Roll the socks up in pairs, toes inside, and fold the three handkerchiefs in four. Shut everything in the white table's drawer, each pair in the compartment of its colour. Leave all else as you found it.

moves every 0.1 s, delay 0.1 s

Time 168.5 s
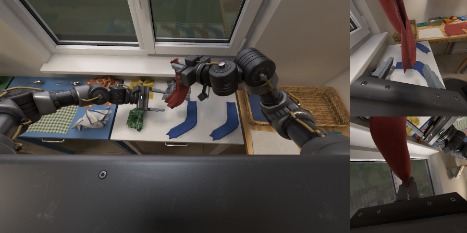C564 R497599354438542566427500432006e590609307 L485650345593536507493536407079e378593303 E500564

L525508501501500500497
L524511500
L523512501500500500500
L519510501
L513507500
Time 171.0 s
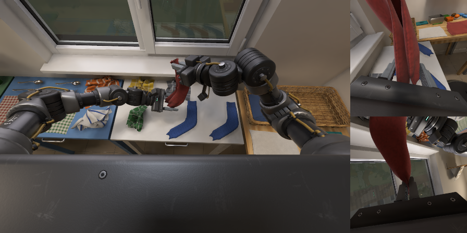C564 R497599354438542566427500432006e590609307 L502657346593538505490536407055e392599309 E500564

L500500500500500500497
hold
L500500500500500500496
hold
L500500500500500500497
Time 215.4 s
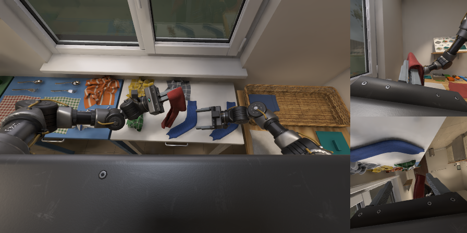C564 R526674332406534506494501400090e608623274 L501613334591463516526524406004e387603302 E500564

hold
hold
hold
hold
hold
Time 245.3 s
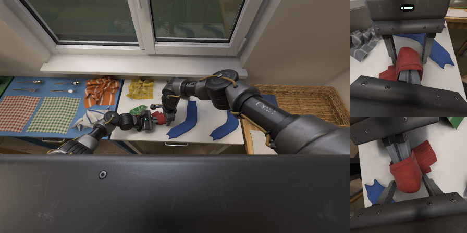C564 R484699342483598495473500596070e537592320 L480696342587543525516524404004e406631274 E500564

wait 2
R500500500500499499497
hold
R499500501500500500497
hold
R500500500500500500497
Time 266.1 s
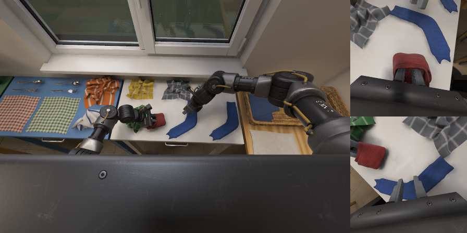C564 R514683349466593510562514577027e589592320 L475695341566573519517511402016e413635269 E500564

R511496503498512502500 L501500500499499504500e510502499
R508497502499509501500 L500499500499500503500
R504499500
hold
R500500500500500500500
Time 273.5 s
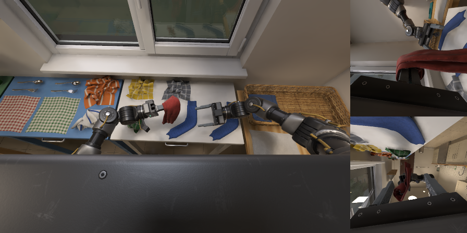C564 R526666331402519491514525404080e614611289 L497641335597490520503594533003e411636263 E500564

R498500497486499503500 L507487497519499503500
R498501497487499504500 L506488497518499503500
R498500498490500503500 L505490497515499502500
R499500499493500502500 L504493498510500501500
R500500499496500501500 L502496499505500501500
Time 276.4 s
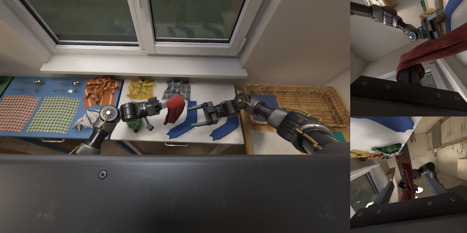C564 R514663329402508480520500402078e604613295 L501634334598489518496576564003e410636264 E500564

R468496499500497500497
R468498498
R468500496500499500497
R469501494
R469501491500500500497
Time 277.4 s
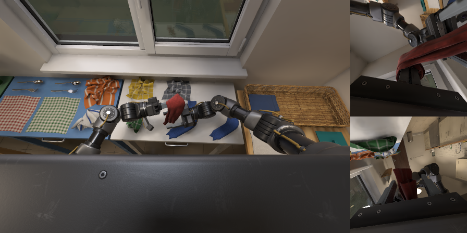C564 R485662324403507477523500403066e586620297 L501634334598489518497576564003e410636264 E500564

hold
hold
R500500500500500500497
hold
hold
R500500500500500500497
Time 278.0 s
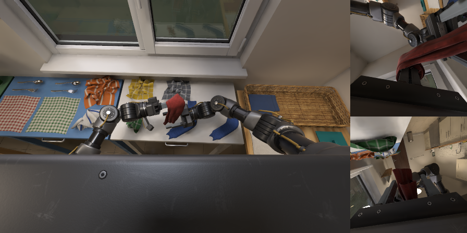C564 R484662324403507477523500403063e585620297 L501634334598489518496576564003e410636264 E500564

hold
R500500500500500500497
hold
R500500500500500500497
hold
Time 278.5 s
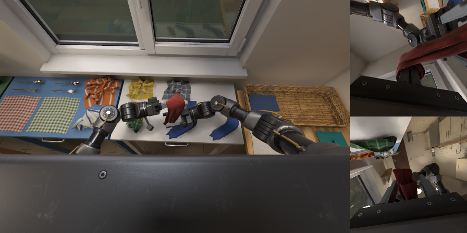C564 R484662324403507477523500403054e585620297 L501634334598489518496576564003e410636264 E500564

R500499499500500500497
hold
R500500500500500500497
hold
R500500500500500500497
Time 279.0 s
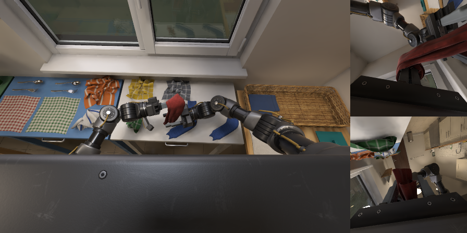C564 R484662324403507477523500403048e586620297 L501634334598489518496576564003e410636264 E500564

hold
R500500500500500500497
hold
R500500500500500500497
hold
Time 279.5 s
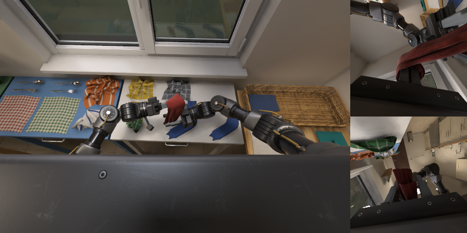C564 R484662324403507477523500403042e585620297 L501634334598489518496576564003e410636264 E500564

R500500500500500500497
hold
R500500500500500500497
hold
R500499500500500500497
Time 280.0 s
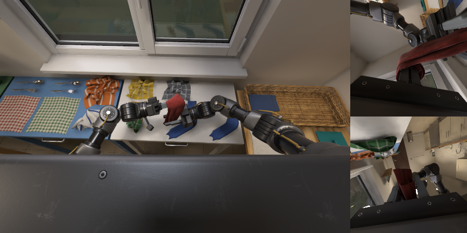C564 R484662324403507477523500403033e585620297 L501634334598489518496576564003e410636264 E500564

hold
R500500499500500500497
hold
R500500500500500500497
hold
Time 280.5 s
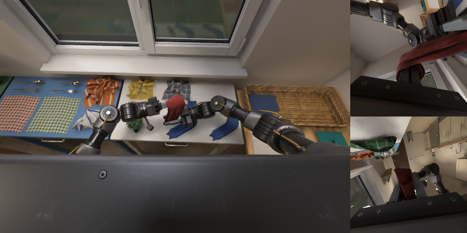C564 R484662324403507477523500403024e585620296 L501634334598489518496576564003e410636264 E500564

R500500500500500500497
hold
R500500500500500500497
hold
R500500500501500500497
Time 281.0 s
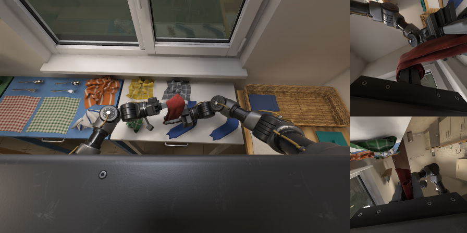C564 R484662324403507477523500403018e585620297 L501634334598489518496576564003e410636264 E500564

hold
R500500500500500500497
hold
R500499499500500500497
hold
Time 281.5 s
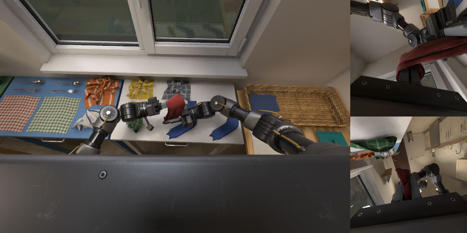C564 R484662324403507477523500403008e585620297 L501634334598489518496576564003e410636264 E500564

R500500500500500500497
hold
R500500500
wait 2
R503500502500501500500
R507500505500502501500
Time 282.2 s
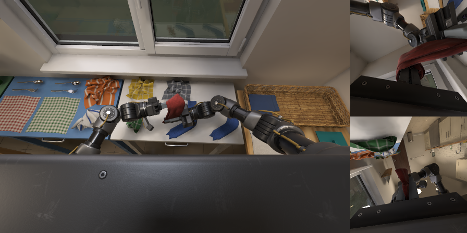C564 R484662324403507477523500403005e586620297 L501634334598489518496576564003e410636264 E500564

R510500507499504501500
R511500508499504501500
R509500506500504501500
R506499505500503501500
hold
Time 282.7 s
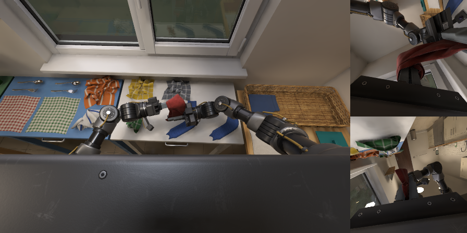C564 R489662327402506483517500402005e589621295 L501634334598489518496576564003e410636264 E500564

R501500501
hold
hold
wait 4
L500498500
L500496500
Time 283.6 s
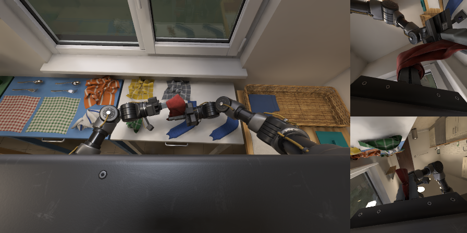C564 R490662328401505484516500401005e589621294 L501634334598489518496576564003e410636264 E500564

L500494500
L500494500
L500494500
L500494499
L500494499
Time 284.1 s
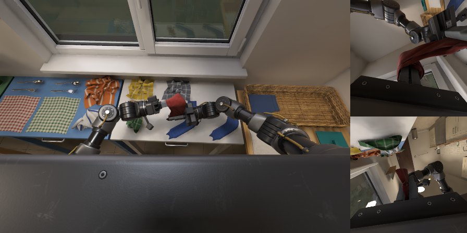C564 R490662328401505484516500401005e589621294 L501631334598490518496576564003e410636264 E500564

L499494500
L499493500
L500493500
L500494500
L500494500
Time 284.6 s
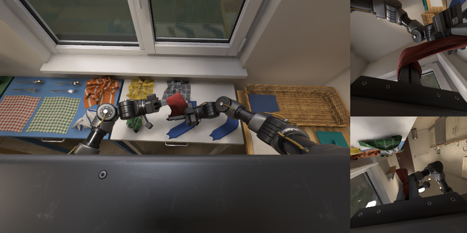C564 R490662328401505484516500401005e589621294 L501628334598489518496576565003e409636264 E500564

L500494499
L500494499
L500496500
R500500500 L500501500
hold
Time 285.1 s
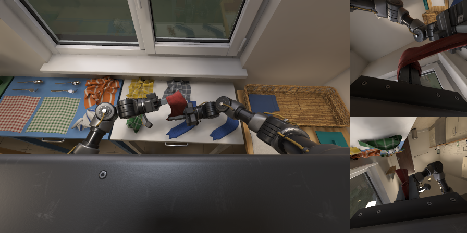C564 R490661328401505484516500401005e589621294 L501626334598490518496576565003e409636264 E500564

hold
hold
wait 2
R502501503504500501500 L499502500495501500500
R503502506508500501500 L498505499490501500500
R503503508511500502500 L498507498486501500500
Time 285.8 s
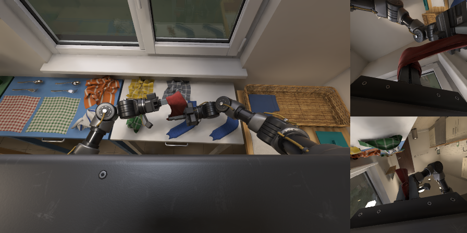C564 R490662329401505484516502401005e589621295 L501627334598490518497578562003e409636264 E500564

R502503510514501502500 L498509498483501500500
R501503510515501502500 L497509498482501500500
R500502510516500503500 L497509497482501500500
R497501510518500503500 L497509497484501499500
R494500511519500503500 L497509498485500499500
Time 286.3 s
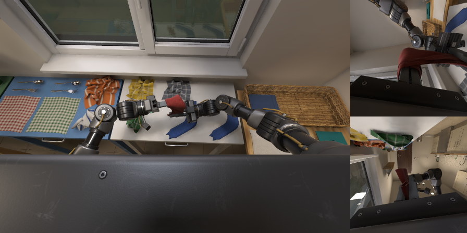C564 R491663334401505486515527405005e588618298 L500631333598495518498593536003e409636262 E500564

R492500511519500502500 L497509498485500500500
R490501509519500502500 L497509498485499500500
R490500509519500503500 L497509498485499500500
R491499508519500503500 L497509497485500500500
R493499508519500502500 L497510498485499500500
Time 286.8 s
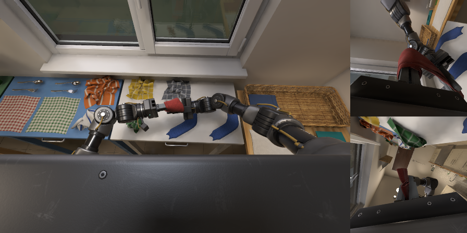C564 R486663339401505487513559421005e583616302 L498636332598499520499600509003e410637260 E500564

R493498508519500502500 L497510498486499499500
R493497507519500502500 L497509498486499499500
R493497505519500502500 L496509498485499499500
R494498504519500502500 L496510498485499500500
R494498503519500502500 L497511497486499500500
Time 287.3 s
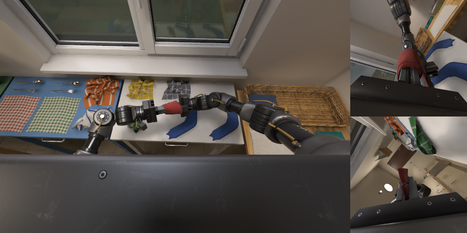C564 R482662343401506489511583446005e581615305 L497641331598504521500598483003e410637258 E500564

R494498502519499502500 L497511497487498499500
R494498501519499502500 L496511498487498499500
R495499501519500501500 L496511498487498499500
R495500501519500501500 L496511498487498500500
R496500501519500501500 L496512498487498500500
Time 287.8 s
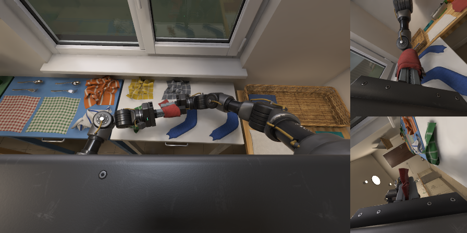C564 R479661344401506490508597479005e580614306 L495647330597508522502591459003e410638255 E500564

R496500500519500501500 L496513499487498499500
R497502500519499501500 L497513500487498498500
R497503500519499501500 L497512500487498499500
R497504499519499501500 L496513500488498499500
R496504499519500501500 L496513500488498499500
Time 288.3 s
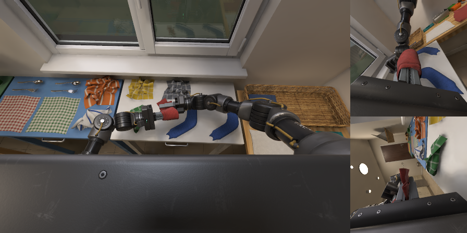C564 R477662344401508491507599514005e579613307 L493654329596512524506578438003e411638254 E500564

R496505499519500501500 L496514500488498499500
R496506499519499501500 L496514500488497499500
R496507499519499500500 L495515501488497499500
R496508499520499500500 L495516501487497499500
R496510500519499500500 L494516501487498499500
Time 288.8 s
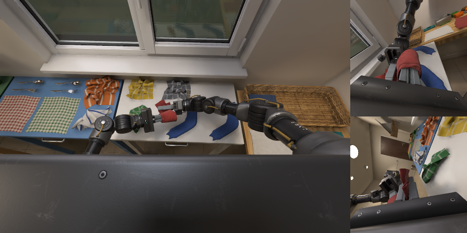C564 R475665343401509493505589544005e577613307 L491661330596515525510565424003e411638254 E500564

R495510500518499501500 L494515502488498500500
R495508500515499501500 L495513502490498500500
R497506500511500500500 L496509500493498500500
R499503500 L498505499
R500501500502500500500
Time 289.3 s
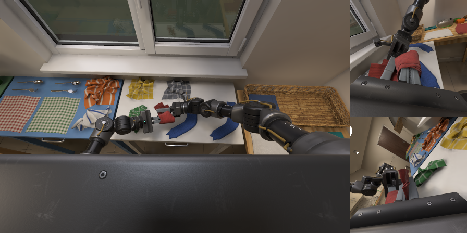C564 R473669343401510494503571570005e573614307 L488668331595518526514548413003e412638255 E500564

hold
hold
hold
hold
hold
R500499502504500499500 L498500500497500501500
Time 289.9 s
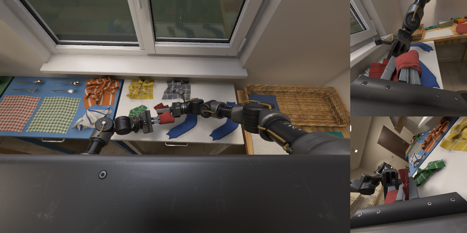C564 R473670343401510495503569572005e573615307 L487669331595519526515547413003e412638255 E500564

R499499503508500498500 L496500502493499502500
R498499504512500497500 L494501504490497503500
R497499505514500497500 L493501504489497504500
R497498506516501497500 L492501504488497504500
R497498505516501497500 L492501504488497504500
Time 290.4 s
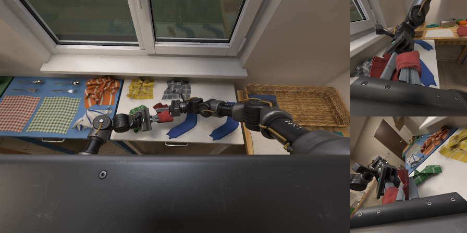C564 R472670345401515497506554584005e573613308 L485669333593527527517534407003e411638256 E500564

R499499505512500497500 L494502503490497503500
R500499504509500498500 L496501501493498502500
L498500500496499501500
L499500499498500501500
R501499502
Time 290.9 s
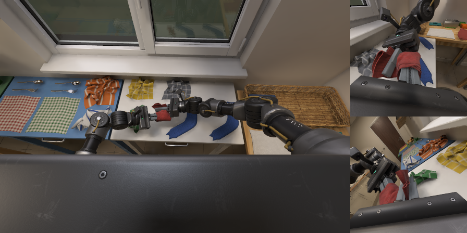C564 R471670346402518501508539592005e574611310 L483670335590534527520523405003e410637257 E500564

R501499502500500499500
hold
hold
hold
R501500502 L500501498
R501504502e500504501 L500505498e501505500
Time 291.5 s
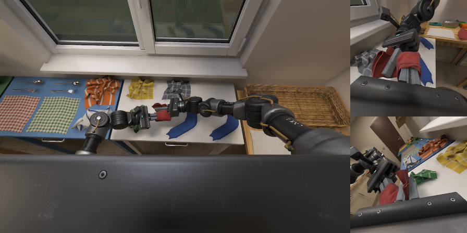C564 R471670346402519501508539592005e574611310 L483670335590534526519522405003e410637257 E500564

R501512502e501512501 L500513498e501513500
R501520502e500519500 L499521498e500520500
R501525502e498523499 L499526499e500522501
R501525502e497523499 L500526499e500521501
R501522502e499521500 L500524498e499521500
